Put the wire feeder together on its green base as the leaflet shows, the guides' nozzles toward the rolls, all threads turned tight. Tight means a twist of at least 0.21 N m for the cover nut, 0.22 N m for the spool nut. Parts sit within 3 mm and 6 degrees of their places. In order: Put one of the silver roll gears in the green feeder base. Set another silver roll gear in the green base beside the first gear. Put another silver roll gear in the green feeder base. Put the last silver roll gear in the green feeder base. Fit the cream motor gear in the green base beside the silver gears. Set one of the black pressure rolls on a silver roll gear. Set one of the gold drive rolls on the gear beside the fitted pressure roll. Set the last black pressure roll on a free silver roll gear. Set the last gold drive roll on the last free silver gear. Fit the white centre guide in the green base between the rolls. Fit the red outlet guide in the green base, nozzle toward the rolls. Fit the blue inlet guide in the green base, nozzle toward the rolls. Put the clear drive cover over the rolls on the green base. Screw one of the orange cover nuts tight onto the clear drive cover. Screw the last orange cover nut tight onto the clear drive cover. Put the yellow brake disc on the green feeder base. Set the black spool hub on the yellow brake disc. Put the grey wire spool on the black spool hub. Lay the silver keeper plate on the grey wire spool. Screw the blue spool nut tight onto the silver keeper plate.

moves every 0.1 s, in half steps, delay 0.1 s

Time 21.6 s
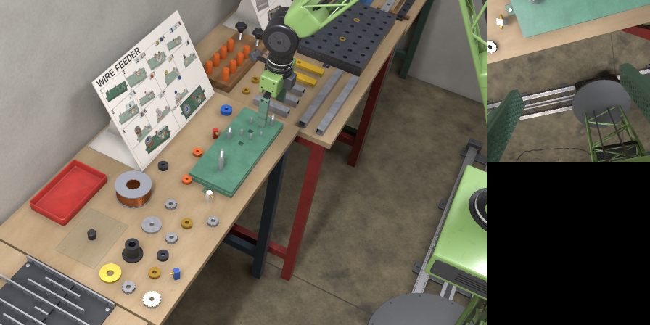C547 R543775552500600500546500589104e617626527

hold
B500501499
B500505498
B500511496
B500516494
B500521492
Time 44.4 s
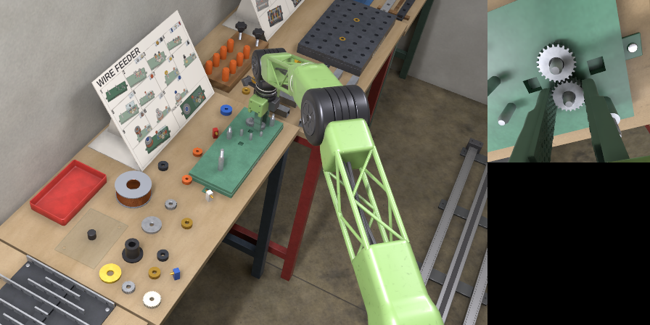C547 R544837601500600500553500585028e570727499

hold
hold
hold
hold
R500482498
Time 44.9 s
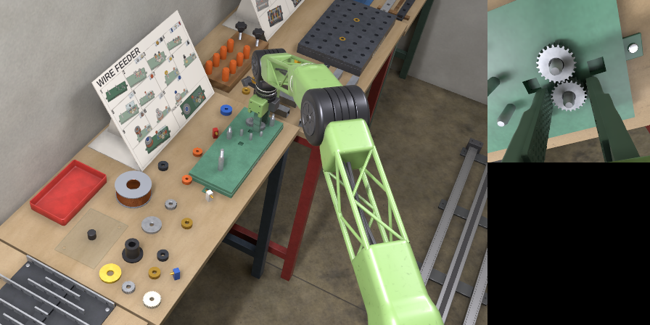C547 R544838601500600500553500585036e570727499

R496464496500500500505
R478450476
R458448452498498500500
R444448432500496500500
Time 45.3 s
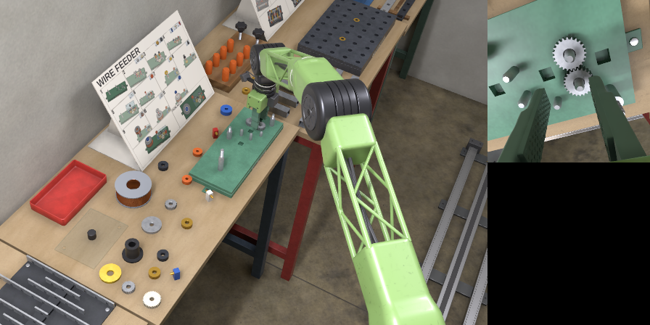C547 R541830597500600500553500585041e569721496

R435456423500496500500
R432460419
R432462419498496500500
R434462419
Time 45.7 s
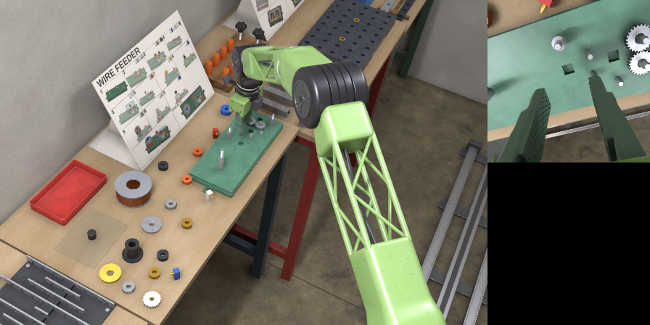C547 R527820580500600500550500586041e561702486

R432464419500496500500
R430474417500496500500
R430486415498496500500
R430504417498496500500
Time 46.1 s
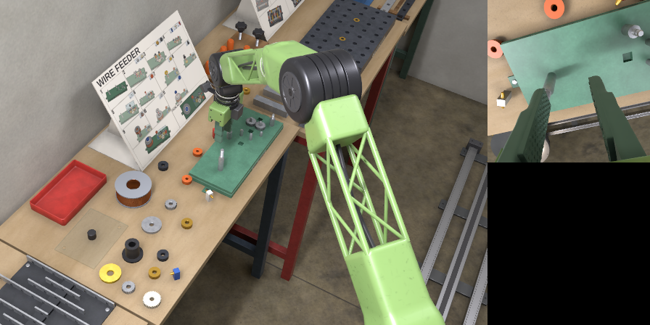C547 R512813561500600501548500588041e553688474

R432518419500496500500
R433534421500496500500
R435550423498496500500
R437556426498496500500
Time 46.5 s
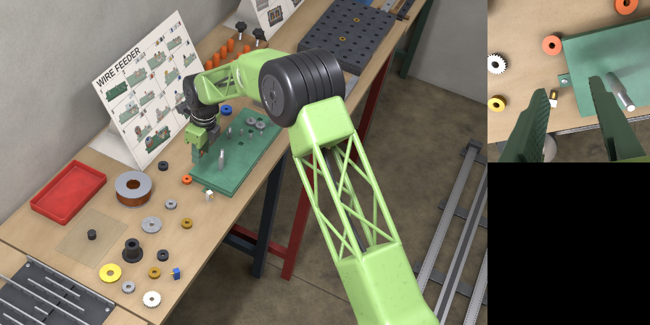C547 R498819543500600500545500589041e543682465

R437554426500496500500
R441552428500496500500
R446554436
R464550458
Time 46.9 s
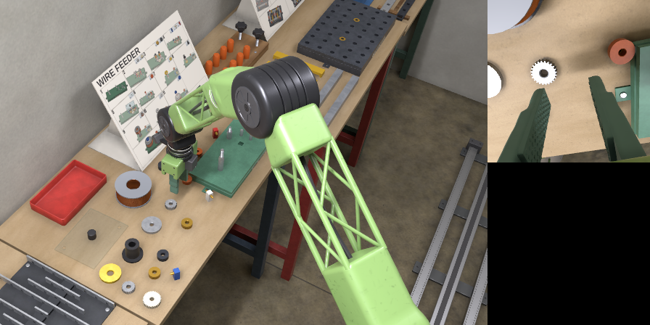C547 R485831527500600500542500591041e531684460

R482542480
R495526491
R498510498
R500500500
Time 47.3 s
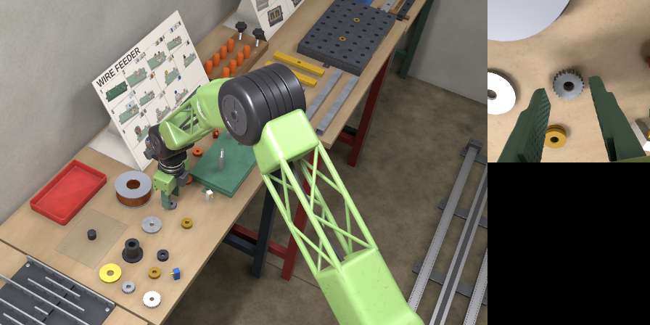C547 R481839522500600500542500591041e525689460

hold
hold
R500506500
R500512500
R500518500500498500500
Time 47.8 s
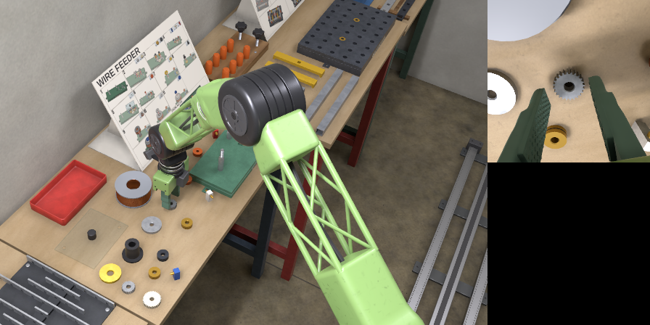C547 R481839522500600500542500591041e525689460

R502518500
R500516500
R500512500
hold
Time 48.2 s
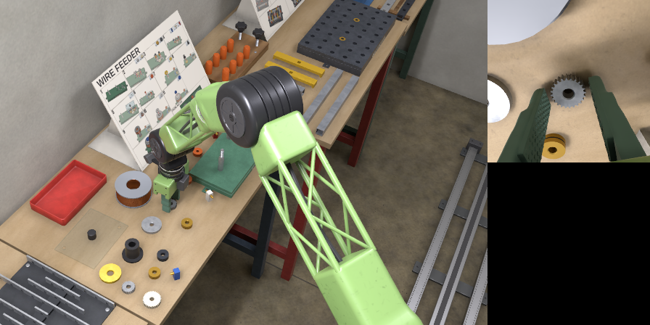C547 R481843522500600500541500591041e524692461

hold
R500500500500500500476
hold
hold
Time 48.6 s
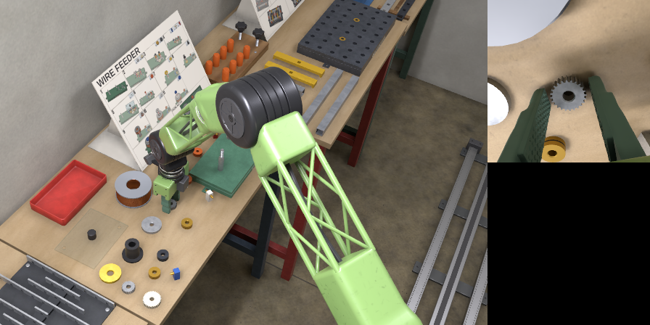C547 R481844522500600500541500591038e524692461

hold
hold
hold
R502484502
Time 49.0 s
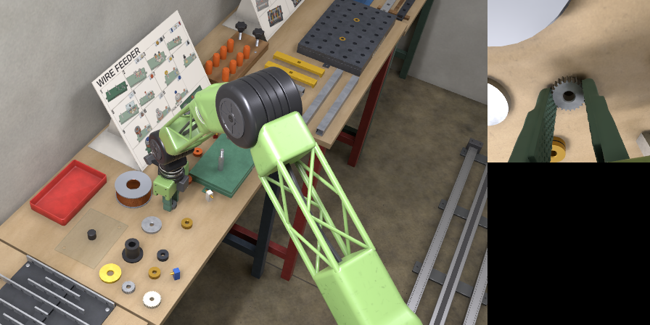C547 R481844522500600500541500591028e524692461

R505468509
R521450528500502500500
R539442552500504500500
R550438567500504500500
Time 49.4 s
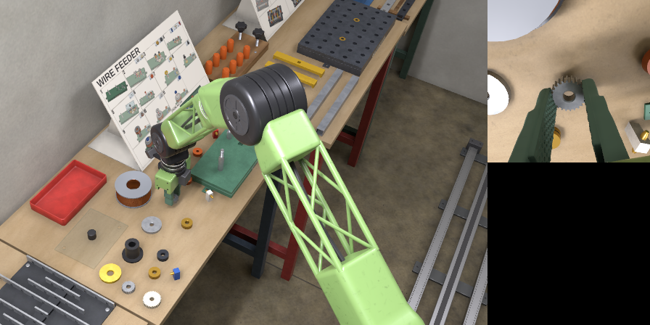C547 R483837525500600500542500591028e527689461

R553442571500504500500
R555446574500504500500
R555444576500504500500
R555444576500504500500
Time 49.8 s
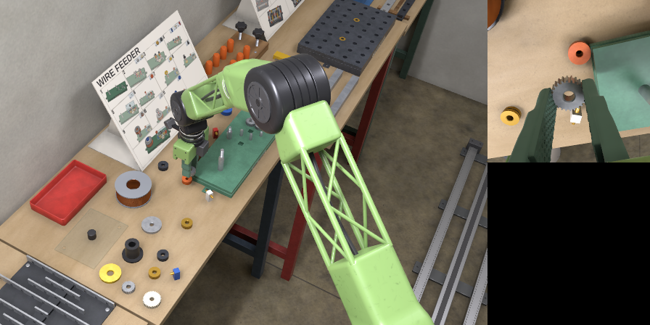C547 R494825541500600500545500589028e538685465

R555448574
R559464576502504500500
R561484580502504500500
R558512582500504500500
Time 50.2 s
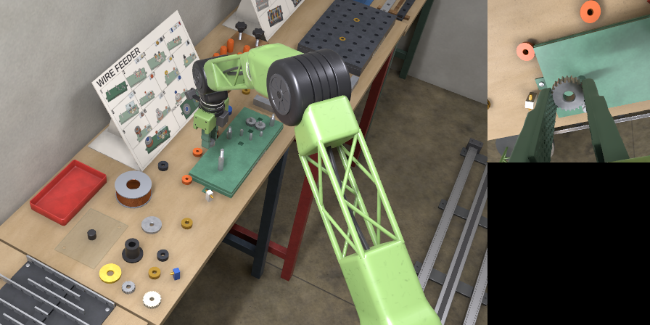C547 R506814558500600500547500588028e548686471

R558530582500504500500
R560538582500504500500
R561538580502504500500
R555540574502504500500
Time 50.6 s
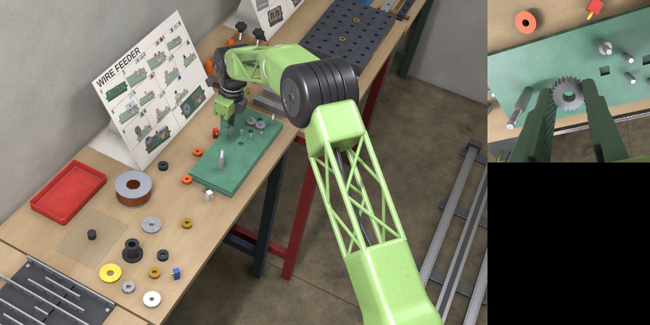C547 R519818576500600499550501587028e556699482

R546542565500504500500
R530540541
R514536519
R504518504
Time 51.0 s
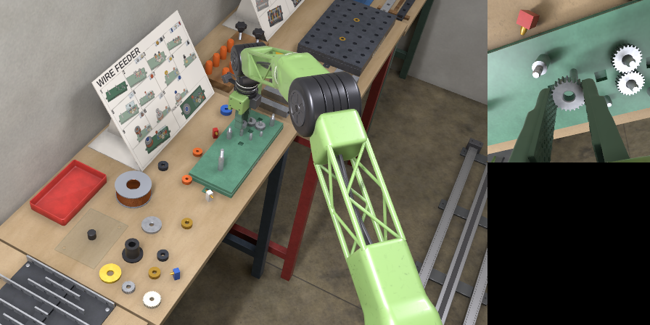C547 R529828590500600499552501585028e561714491

R502508500
hold
R500500500
hold
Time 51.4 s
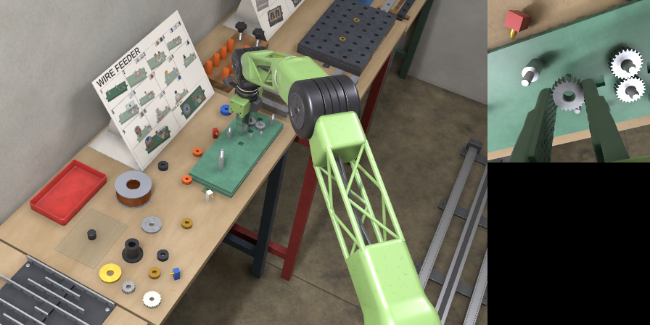C547 R529830591500600500552501585028e562716492

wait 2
R500502500
R500504500
R500506500
R500508498
R500510500
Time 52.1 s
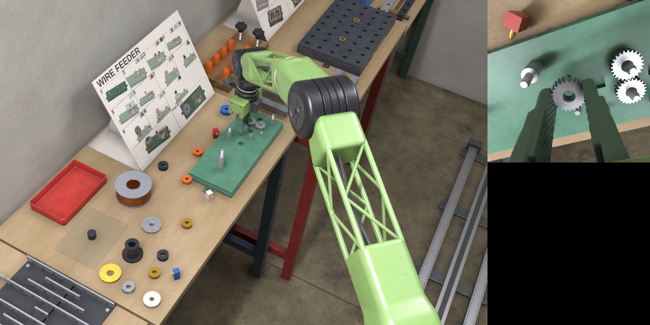C547 R529831591500600499552501585028e561716492

R500510500
R500508500
R500508500
R500508500
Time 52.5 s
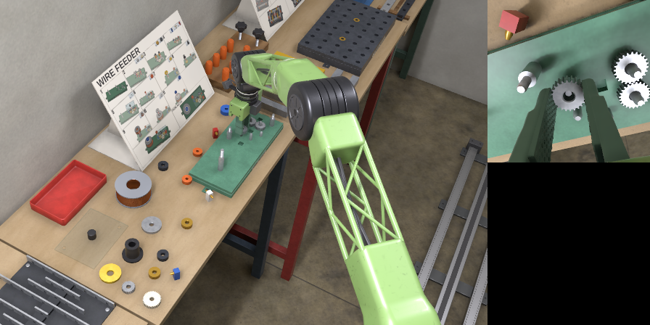C547 R529833591500600499552501585028e561717493

R500510500
R500508500
R500508500
R500508500
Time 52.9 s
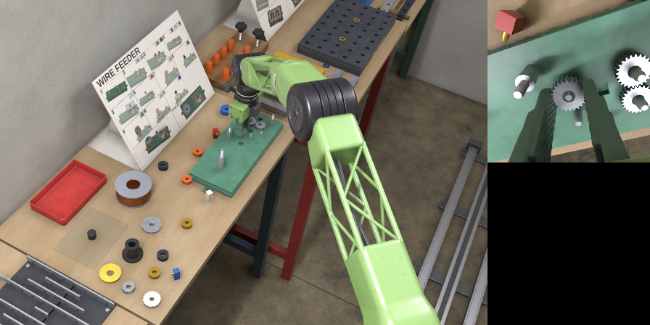C547 R529835591500600499552501585028e561719493

R500508500
R500508500
R500506500
R500504500
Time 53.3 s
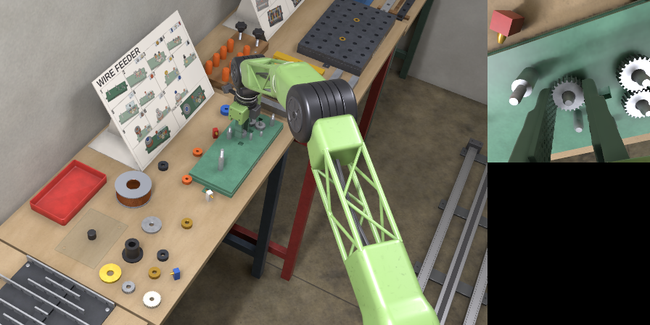C547 R529837591500600499552501585028e561720494

R500504500502502500510
R500502500502502500508
R500502500500500500500
hold
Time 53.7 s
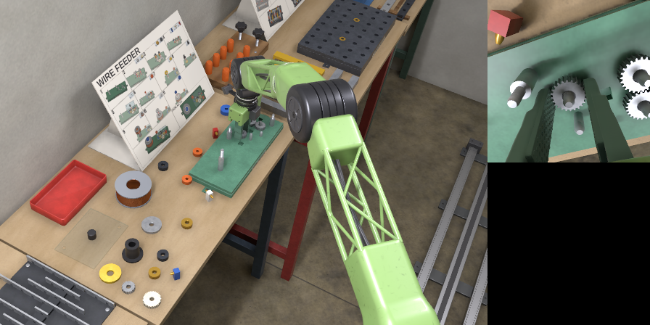C547 R529838591500600500553500585036e561720493

hold
hold
R498482500
R497462494500500500505
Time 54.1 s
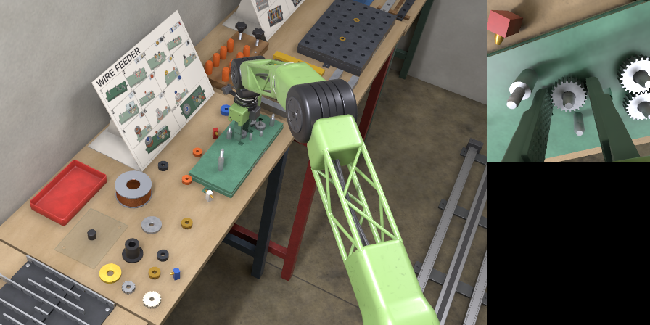C547 R529838591500600500552500585036e561720494

R485442470
R471432447500498500500
R461430428
R458434420498496498500
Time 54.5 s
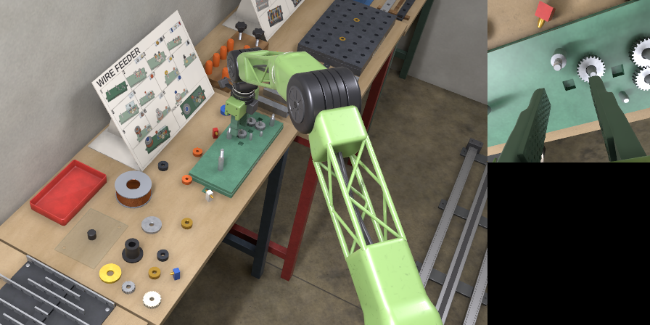C547 R525825583499600501552500586041e560708488

R454444415
R452454411500498500500
R451474407500496500500
R447492404
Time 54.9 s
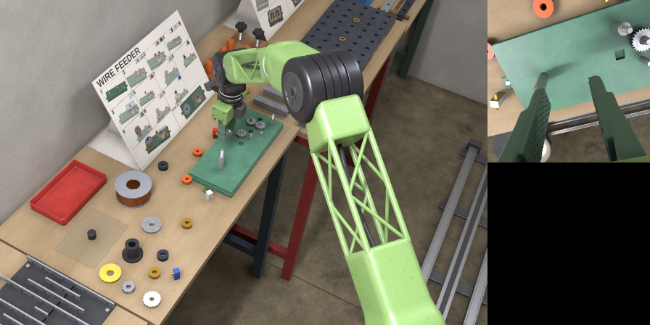C547 R515813563500600501550499587041e554688475

R447506402498496500500
R447508400
R447512402498498500500
R447520402498496500500
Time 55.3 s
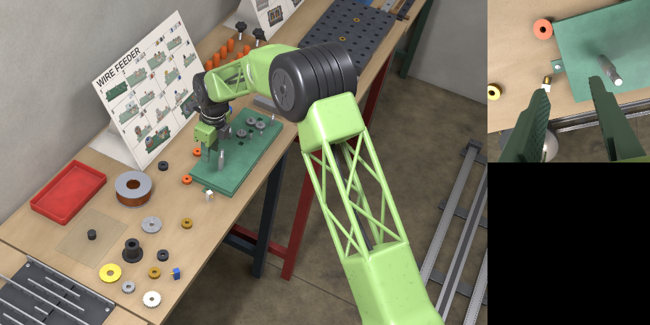C547 R504814541500600501548499588041e547677464

R449522405
R449520405500496500500
R447522402
R447520402500496500500
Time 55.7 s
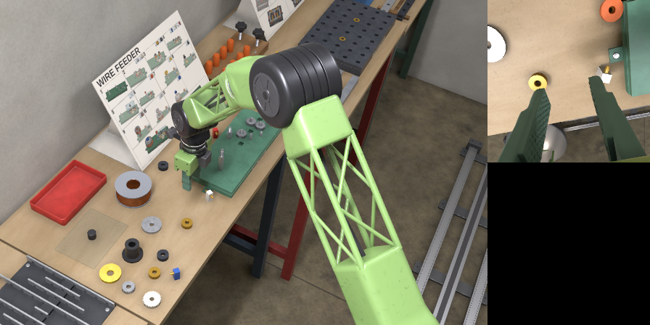C547 R493819520500600501545499589041e538672454

R449520405
R449522405498498502500
R447522402498496500500
R447520402498496500500
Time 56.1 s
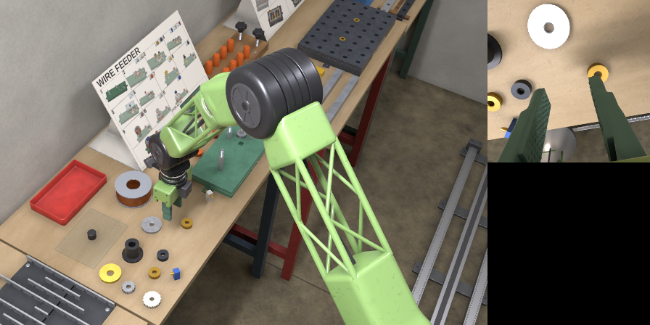C547 R482824498500600500543500590041e528669444

R447520402
R449520405500496500500
R447520402500496500500
R447522404
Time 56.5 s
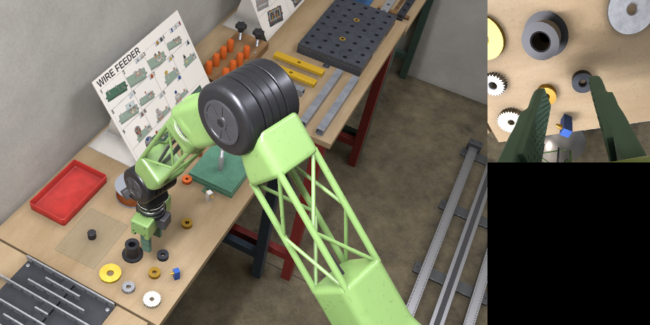C547 R471828476500600501540499591041e517668434

R453526409498496500500
R456530417
R471534443
R487536473
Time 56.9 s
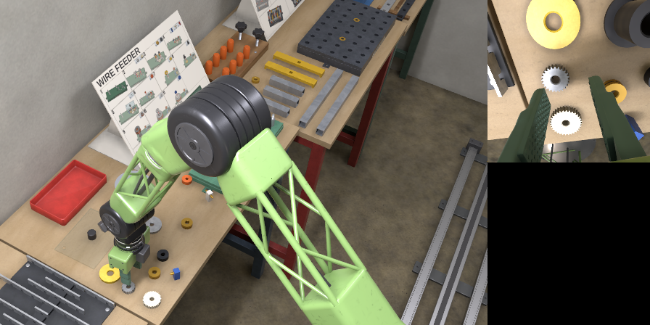C547 R461835457501600500539500592041e506669423

R495524493
R498508500
hold
hold
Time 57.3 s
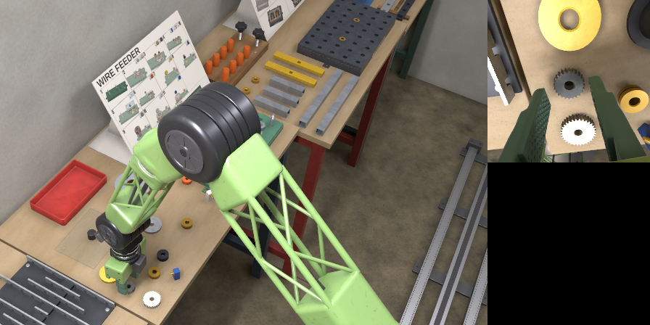C547 R461839455500600500539500592041e502672423

hold
R500500500
hold
R500506500
R500512500
R498518502
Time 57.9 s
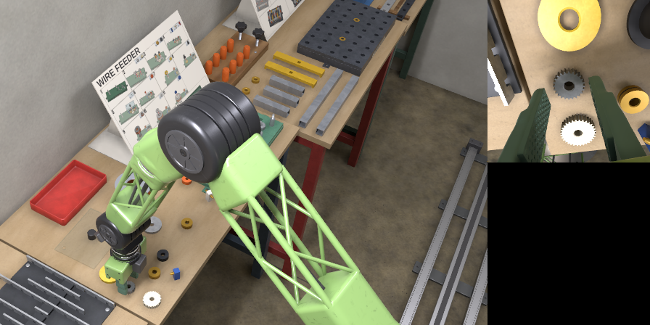C547 R461839455500600500539500592041e502673423

R500518502
R500516500
R500510500
R500506500
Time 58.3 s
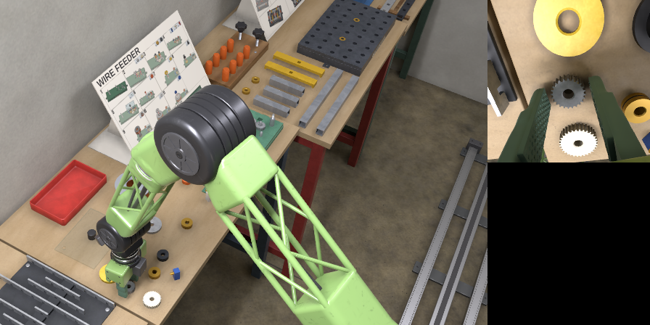C547 R460843455500600500539500592041e501676424

R500502500
R500500500502500500476
hold
hold
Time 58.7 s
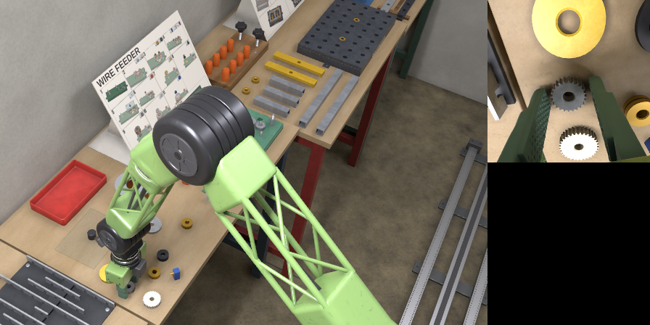C547 R460844455500600500539500592041e500676424

hold
hold
hold
hold
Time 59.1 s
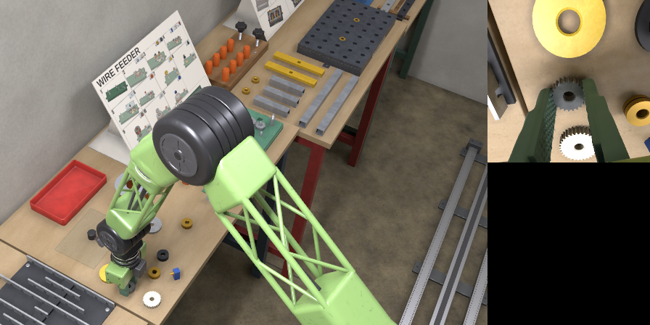C547 R460844455500600500539499592028e500676424

hold
R502484502
R505464509
R521448534
R536444560
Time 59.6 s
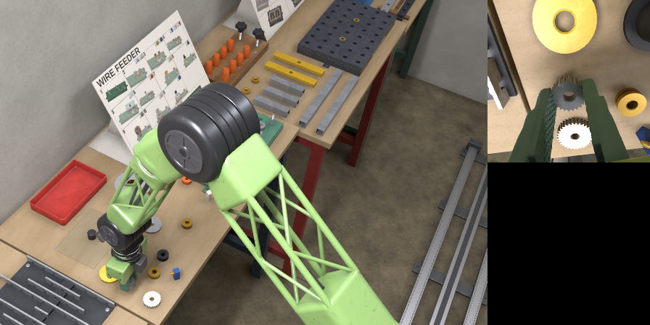C547 R461838457500600501539499592028e502673423

R547448577
R552456583
R556470590
R555476594
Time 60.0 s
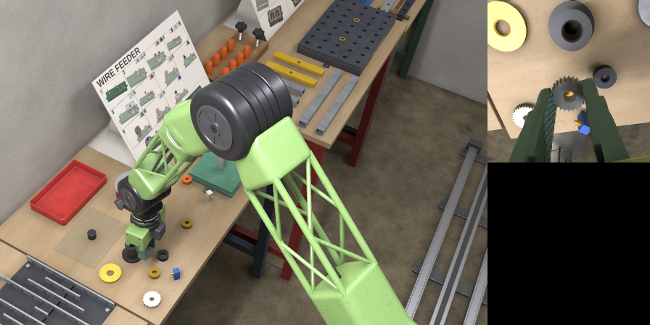C547 R471828474500600500539500592028e514667430

R557480594
R555480594
R557480592500502500500
R557480592
